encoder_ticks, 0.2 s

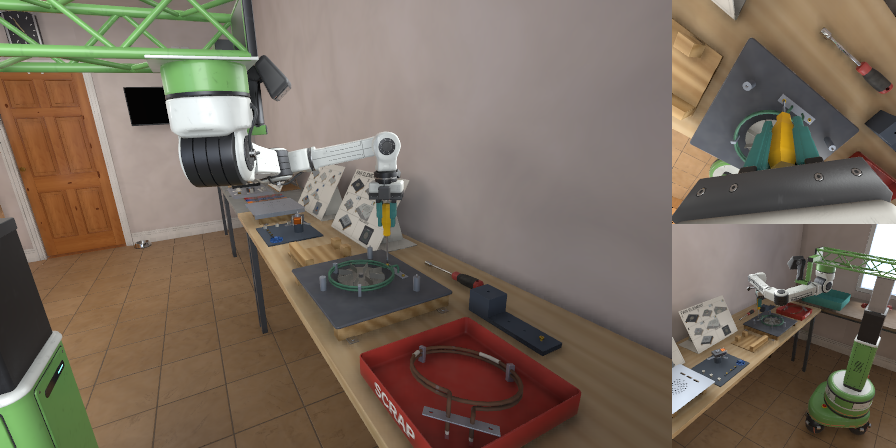R joints -67 79 82 95 -80 -98 105, 789 153 189, 0 0 -100, 75 -66 0, 27. Torso joints 455. Base. Camera 281 -658 479, 37 88 -29, 91 -40 -5
1286,2946,2981,3125,1143,928,3243,27,455,0,0,2048

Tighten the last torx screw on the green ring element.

1288,2930,2963,3127,1159,909,2907,0,455,0,0,2048
